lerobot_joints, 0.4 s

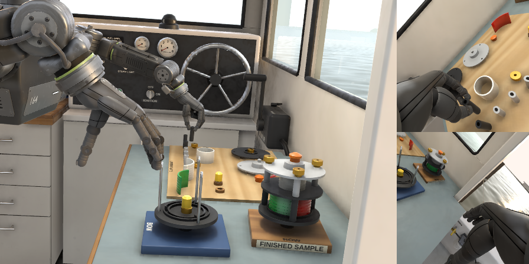R joints 129 99 -111 111 95 -72 -7, 423 -439 269, 0 0 -100, 94 34 0, 81, tips 13 -10 103, 18 89 104, 3 90 105, -11 90 102, -24 88 86. L joints 88 102 -104 110 73 -39 19, 414 500 113, 0 1 -100, -100 -7 0, 8, tips 13 -29 104, 20 -50 106, 6 -49 105, -8 -33 52, -17 -33 46. Torso joints 775. Base. Camera 596 -1068 467, -10 97 -23, 99 12 7
{"right_j1.pos": 128.8, "right_j2.pos": 99.1, "right_j3.pos": -110.8, "right_j4.pos": 110.7, "right_j5.pos": 95.5, "right_j6.pos": -71.7, "right_j7.pos": -6.9, "right_grip.pos": 100, "right_thumb_x.pos": 12.5, "right_thumb_y.pos": -10.4, "right_thumb_z.pos": 103.3, "right_index_x.pos": 17.7, "right_index_y.pos": 89.0, "right_index_z.pos": 104.3, "right_middle_x.pos": 3.3, "right_middle_y.pos": 89.6, "right_middle_z.pos": 105.3, "right_ring_x.pos": -10.5, "right_ring_y.pos": 89.9, "right_ring_z.pos": 102.2, "right_little_x.pos": -23.7, "right_little_y.pos": 87.8, "right_little_z.pos": 85.8, "left_j1.pos": 87.7, "left_j2.pos": 101.9, "left_j3.pos": -103.8, "left_j4.pos": 109.7, "left_j5.pos": 72.5, "left_j6.pos": -39.0, "left_j7.pos": 19.4, "left_grip.pos": 10, "left_thumb_x.pos": 12.6, "left_thumb_y.pos": -28.7, "left_thumb_z.pos": 104.3, "left_index_x.pos": 19.9, "left_index_y.pos": -49.7, "left_index_z.pos": 106.1, "left_middle_x.pos": 5.7, "left_middle_y.pos": -49.0, "left_middle_z.pos": 104.7, "left_ring_x.pos": -8.3, "left_ring_y.pos": -33.2, "left_ring_z.pos": 51.6, "left_little_x.pos": -17.5, "left_little_y.pos": -33.0, "left_little_z.pos": 46.4, "t1.pos": 774.8, "forward.pos": 0.0, "left.pos": 0.0, "turn_left.pos": 0.0}

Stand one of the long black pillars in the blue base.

{"right_j1.pos": 128.8, "right_j2.pos": 99.1, "right_j3.pos": -110.8, "right_j4.pos": 110.7, "right_j5.pos": 95.5, "right_j6.pos": -71.7, "right_j7.pos": -6.9, "right_grip.pos": 100, "right_thumb_x.pos": 12.5, "right_thumb_y.pos": -10.3, "right_thumb_z.pos": 103.3, "right_index_x.pos": 17.8, "right_index_y.pos": 89.0, "right_index_z.pos": 104.3, "right_middle_x.pos": 3.3, "right_middle_y.pos": 89.6, "right_middle_z.pos": 105.3, "right_ring_x.pos": -10.6, "right_ring_y.pos": 89.9, "right_ring_z.pos": 102.2, "right_little_x.pos": -23.7, "right_little_y.pos": 87.8, "right_little_z.pos": 85.8, "left_j1.pos": 88.3, "left_j2.pos": 91.3, "left_j3.pos": -98.3, "left_j4.pos": 118.0, "left_j5.pos": 69.2, "left_j6.pos": -46.8, "left_j7.pos": 26.6, "left_grip.pos": 0, "left_thumb_x.pos": 13.5, "left_thumb_y.pos": -34.9, "left_thumb_z.pos": 102.9, "left_index_x.pos": 18.9, "left_index_y.pos": -44.1, "left_index_z.pos": 104.0, "left_middle_x.pos": 5.1, "left_middle_y.pos": -46.6, "left_middle_z.pos": 103.8, "left_ring_x.pos": -8.3, "left_ring_y.pos": -34.7, "left_ring_z.pos": 49.0, "left_little_x.pos": -17.5, "left_little_y.pos": -34.0, "left_little_z.pos": 45.4, "t1.pos": 774.8, "forward.pos": 0.1, "left.pos": 0.0, "turn_left.pos": 0.0}
